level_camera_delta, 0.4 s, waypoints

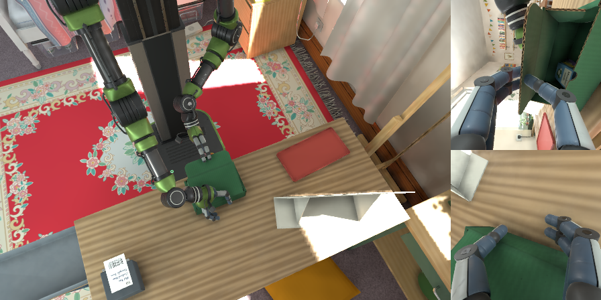R 5 1289 343, 56 81 -19, -69 33 -64, 59, tips 0 -39 145, 12 38 147, -12 38 146. L -59 1188 516, 39 3 -92, -1 100 2, 0, tips 0 5 142, 12 -10 145, -12 -10 145. Base. Camera 2198, 1 91 42, 100 -1 0

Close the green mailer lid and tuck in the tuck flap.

R500500500500500500501t500500500i500501500 L499515499473502489500t500492496i500511495m500510495 B500500500
